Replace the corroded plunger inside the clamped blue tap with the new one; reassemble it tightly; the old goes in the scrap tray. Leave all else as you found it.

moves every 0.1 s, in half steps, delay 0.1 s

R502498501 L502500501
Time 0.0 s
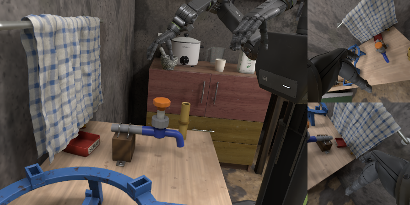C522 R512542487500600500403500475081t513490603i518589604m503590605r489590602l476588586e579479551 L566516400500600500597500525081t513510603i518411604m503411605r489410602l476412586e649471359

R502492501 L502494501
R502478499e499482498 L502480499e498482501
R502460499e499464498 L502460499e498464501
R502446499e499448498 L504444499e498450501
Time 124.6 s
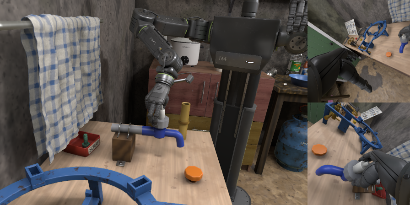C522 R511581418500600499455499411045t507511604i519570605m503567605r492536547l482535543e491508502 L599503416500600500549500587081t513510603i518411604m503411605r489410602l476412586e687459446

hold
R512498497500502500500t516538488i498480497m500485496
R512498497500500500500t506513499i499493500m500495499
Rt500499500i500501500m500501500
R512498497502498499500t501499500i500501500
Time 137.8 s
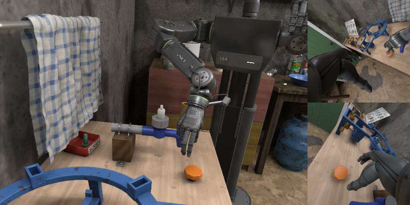C522 R537595393500600501451501413071t512498605i520581605m505581605r492534556l482533550e514522474 L600503415500600500549500587081t513510603i518411604m503411605r489410602l476412586e687459446

R512550492498506501500
R504532499
R501520502e512510492
R501510502
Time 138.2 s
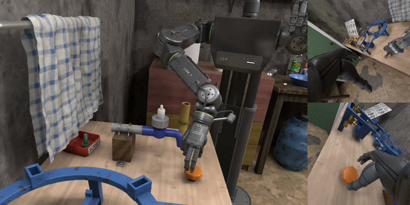C522 R539602391500600500448500414071t512498605i520581605m505581605r492534556l482533550e518527472 L600503415500600500549500587081t513510603i518411604m503411605r489410602l476412586e687459446

hold
hold
hold
hold
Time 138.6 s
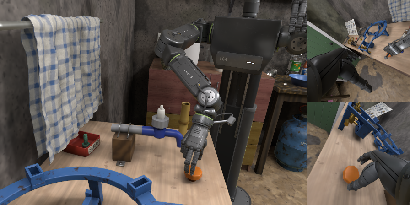C522 R540604391500600500448500414071t512498605i520581605m505581605r492534556l482533550e518527471 L600503415500600500549500587081t513510603i518411604m503411605r489410602l476412586e687459446

hold
R499498502
R497498503
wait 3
R499514502
R499528502
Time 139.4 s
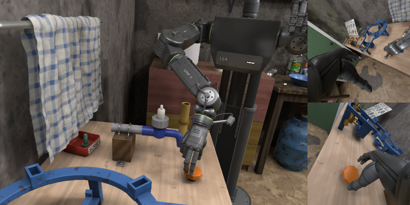C522 R539604391500600500448500414071t512498605i520581605m505581605r492534556l482533550e518527472 L600503415500600500549500587081t513510603i518411604m503411605r489410602l476412586e687459446

R499536502
R499534502
R499526502
R499518502
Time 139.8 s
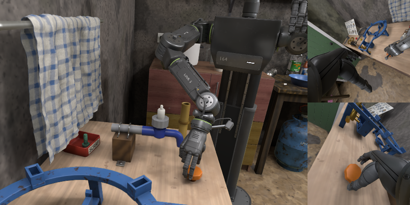C522 R539609391500600500448500415071t512498605i520581605m505581605r492534556l482533550e520531471 L600503415500600500549500587081t513510603i518411604m503411605r489410602l476412586e687459446

R501510504
hold
hold
hold
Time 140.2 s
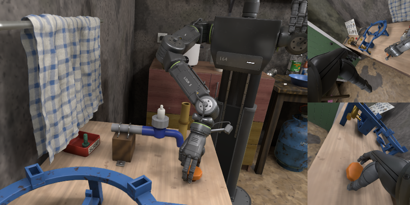C522 R539611391500600500448500414071t512498605i520581605m505581605r492534556l482533550e520532471 L600503415500600500549500587081t513510603i518411604m503411605r489410602l476412586e687459446

Rt500501500i500497500m500497500
R501498504t500503500i500494500m500495500
hold
R501498504t500503500i500495500m500495500
Rt500503500i500495500m500495500
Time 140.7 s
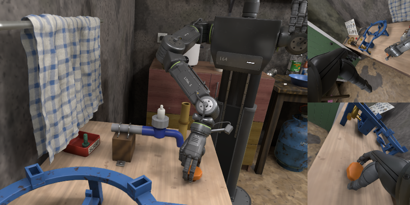C522 R539611391500600500448500414063t513501605i520576605m505576605r492534556l482533550e520532471 L600503415500600500549500587081t513510603i518411604m503411605r489410602l476412586e687459446

Ri500494500m500495500
Rt500503500i500495500m500495500
Ri500495500m500495500
Rt500502500i500495500m500495500
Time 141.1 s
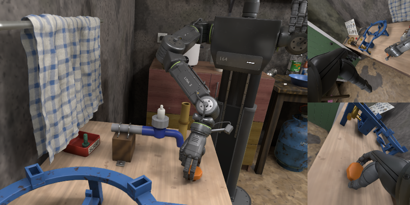C522 R539611391500600500448500414053t513504605i520569605m505570605r492534556l482533550e520532471 L600503415500600500549500587081t513510603i518411604m503411605r489410602l476412586e687459446

Rt500500499i500495500m500495500
Rt500499500i500499500m500499500
R501496504t500511500i499497500m500497499r500500499l500500499
R501484504t501522499i499493499m500493498r500500497l500500498
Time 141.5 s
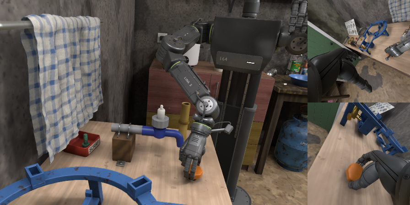C522 R539611391500600500448500414052t513502604i520566605m505567606r492534556l482533550e520532471 L600503415500600500549500587081t513510603i518411604m503411605r489410602l476412586e687459446

R499468502t502528497i499488498m500489497
R499462502m500488497l500500498
R499462502t502527496i499485497m500486496r500500498l501500498
R499470504r500500498
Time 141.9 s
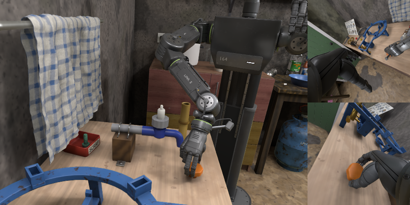C522 R539607391500600500448500414048t513506605i520566605m505567605r492534553l482533547e519529472 L600503415500600500549500587081t513510603i518411604m503411605r489410602l476412586e687459446

R501478502r500500498l500500498
Ri498486498r500500498l500500498
R501494502
Rr500500498l500501498
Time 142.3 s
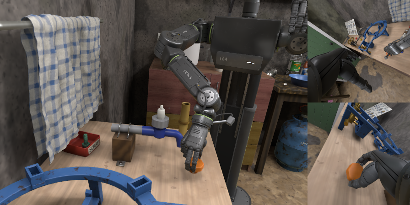C522 R539604391500600500448500414048t513506605i520566605m506566605r492534550l482533545e518527472 L600503415500600500549500587081t513510603i518411604m503411605r489410602l476412586e687459446

hold
hold
R497480505r500501499l500501499e499482496
R496458507500498500500
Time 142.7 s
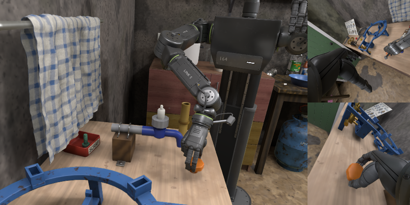C522 R539604391500600500448500414048t513506605i520566605m506566605r492534549l482534544e518527472 L600503415500600500549500587081t513510603i518411604m503411605r489410602l476412586e687459446

R486428516500494500500
R474406526500488500500
R461388538500482500500r499501499
R451380547500476500500e426422562
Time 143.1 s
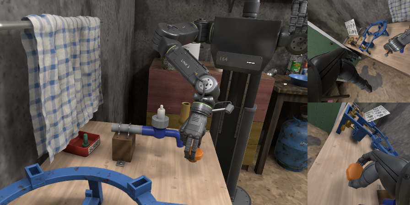C522 R537593393500600500451500413048t513506605i520566605m506566605r492535548l482535543e514521474 L600504415500600500549500587081t513510603i518411604m503411605r489410602l476412586e687459446

R446376553500474500500e427420572
R445376555500472500500e434420577
R445376555500472500500
R443378556502472499500
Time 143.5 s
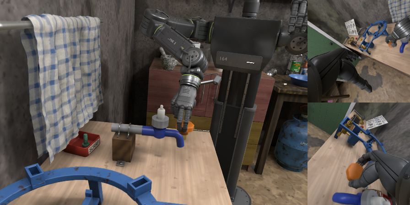C522 R529574401499600499464499407048t513506605i520566605m506566605r491535547l482535543e502508485 L600504415500600500549500587081t513510603i518411604m503411605r489410602l476412586e687459446

R438390561502470499500
R433408565502466499500
R434440562500468500500
R443470556499472498500e465498574
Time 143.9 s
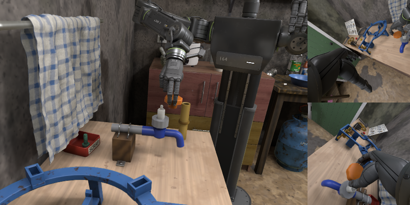C522 R519557410499600500480500402048t513506605i520566605m506566605r491535547l482535543e493500499 L600503415500600500549500587081t513510603i518411604m503411605r489410602l476412586e687459446

R458496541499480498500e477506550
R474510526500486500500e486506531
R487516514
R496514507
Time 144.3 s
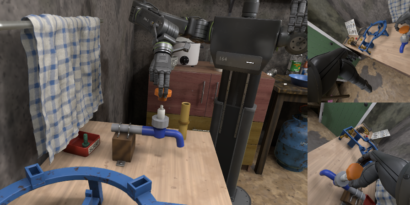C522 R512557417500600499492499400048t513506605i520566605m506566605r491535547l482535543e488500510 L600503415500600500549500587081t513510603i518411604m503411605r489410602l476412586e687459446

hold
hold
R501500502
hold
hold
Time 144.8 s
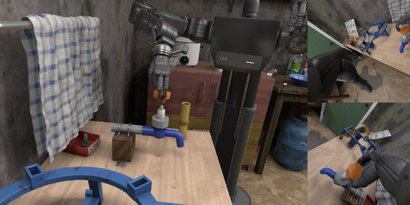C522 R512558417500600500492500400048t513506605i520566605m506566605r491535547l482535543e488500510 L600503415500600500549500587081t513510603i518411604m503411605r489410602l476412586e687459446

hold
hold
hold
R502500501
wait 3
R504502501505500496500t502532494i499484497m499485496r500501500
R506508500509500495500t503536492i498482496m499483496
R504512501509500495500t503537491i498481495m499482495
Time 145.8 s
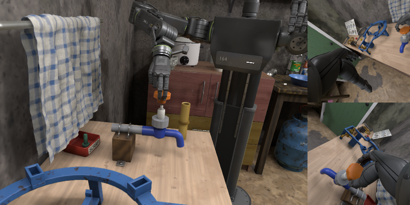C522 R512558417500600501492501400047t513506605i521566605m505566605r491536547l482535543e488501510 L600503415500600500549500587081t513510603i518411604m503411605r489410602l476412586e687459446

R504516501507500496500
R502518501
R501520502
R501520502
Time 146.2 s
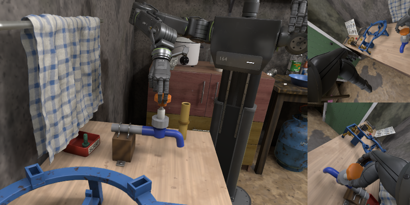C522 R513561416503600505492505400047t513506605i520566605m505566605r491536547l482535543e489502508 L600503415500600500549500587081t513510603i518411604m503411605r489410602l476412586e687459446

R501520504
R501520504
R502514506
hold
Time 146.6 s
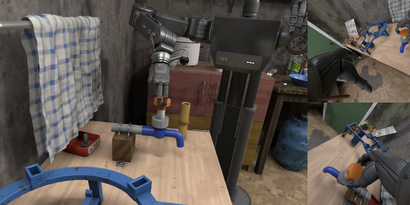C522 R513564416503600505492505400047t513506605i520566605m504566605r491536547l482535543e489503507 L600504415500600500549500587081t513510603i518411604m503411605r489410602l476412586e687459446

hold
hold
R501514504t503542488i498478495m500479493
R501522504t504546485i498476494m500477492
R501528504t504547484i498475493
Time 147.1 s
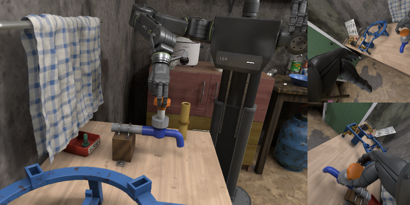C522 R513564416503600504492504400047t513506605i520566605m504566605r491536547l482535543e489503508 L600503415500600500549500587081t513510603i518411604m503411605r489410602l476412586e687459446

R501532504
R501534504m500477492
hold
R500532506
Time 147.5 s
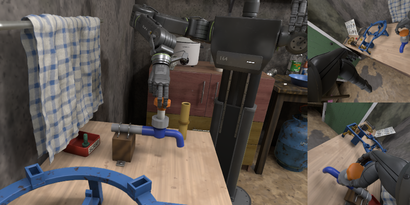C522 R513565416502600503492503400047t512506604i521565605m505565604r491536547l482535543e489504507 L600503415500600500549500587081t513510603i518411604m503411605r489410602l476412586e687459446

hold
hold
R502520506
R502510506
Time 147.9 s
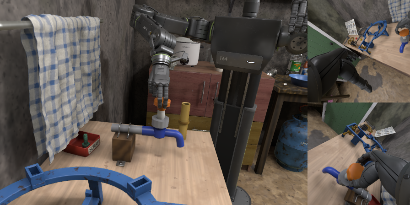C522 R513565416502600503492503400047t512505604i521564605m506565604r491536547l482535543e489504507 L600503415500600500549500587081t513510603i518411604m503411605r489410602l476412586e687459446

R502502506
R502496506e502490499
R502494508
R502492508
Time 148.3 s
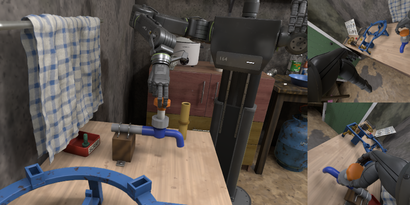C522 R513565416503600504492504400047t512505604i522564605m506565604r491536547l482535543e489504507 L600504415500600500549500587081t513510603i518411604m503411605r489410602l476412586e687459446

hold
hold
hold
Rt502526496i498488498m499487497
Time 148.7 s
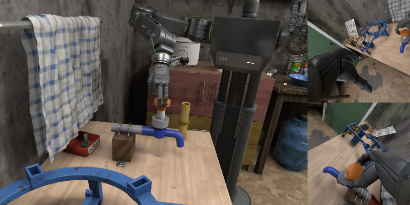C522 R513564416503600504492504400047t512506605i522565605m506566605r491536547l482535543e489503508 L600503415500600500549500587081t513510603i518411604m503411605r489410602l476412586e687459446

Rt500499500i500499500m500499500
Rt500499500i500501500m500501500
Rt500498500i500501500m500501500
R501496504t500498500i500501500m500501500
R501494502t500497500i500501500m500501500
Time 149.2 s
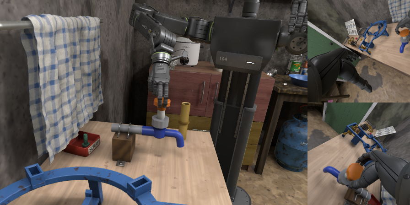C522 R513564417503600505492505400052t512504605i522568605m506569605r491536547l482535543e489502508 L600503415500600500549500587081t513510603i518411604m503411605r489410602l476412586e687459446

R501480502t500495499i499507500m500507499r500498502l500500502
R503462503t501493499i499514499m500514499r500498503l500499503
R508438508t501494500i499512500m500512500r500499506l501497504
R514422515t500497500i499506500m500505500r500499505l501499504
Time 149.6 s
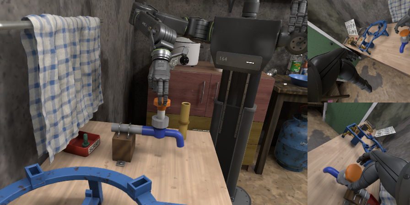C522 R513560417503600505492505400068t512498604i521579605m506580605r491534550l482534545e489502508 L600503415500600500549500587081t513510603i518411604m503411605r489410602l476412586e687459446

R522420525l500500503
R528430532t500501500r500500502l500500502
R528450532r500500502e501472518
R524466526l500500501
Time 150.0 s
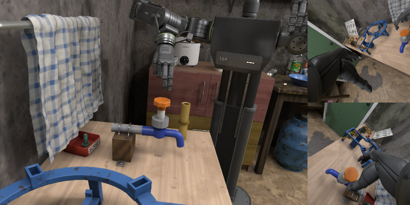C522 R517548421503600505492505400072t512497604i520582605m506582605r491534555l482533549e489496512 L600503415500600500549500587081t513510603i518411604m503411605r489410602l476412586e687459446

R516478518
R510486512
R507492509
hold
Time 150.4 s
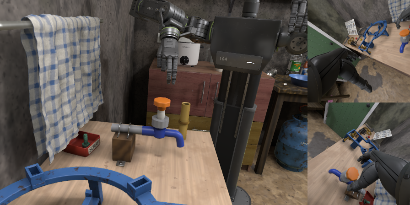C522 R519545423503600505492505400072t512497604i520582605m506582605r492534556l482533550e489494513 L600503415500600500549500587081t513510603i518411604m503411605r489410602l476412586e687459446

hold
hold
hold
hold
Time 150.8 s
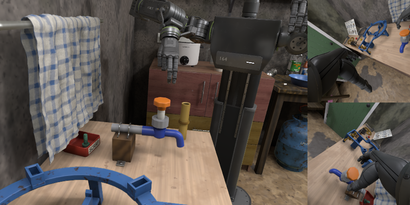C522 R519545423503600505492505400072t512497604i520582605m506582605r492534556l482533550e489494513 L600503415500600500549500587081t513510603i518411604m503411605r489410602l476412586e687459446

hold
hold
hold
hold
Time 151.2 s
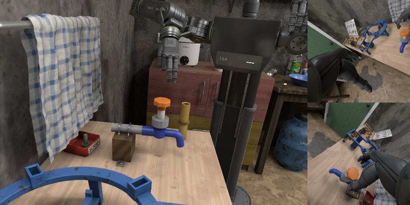C522 R519545423503600505492505400072t512497604i520582605m506582605r492534556l482533550e489494513 L600503415500600500549500587081t513510603i518411604m503411605r489410602l476412586e687459446

hold
R501498502
done
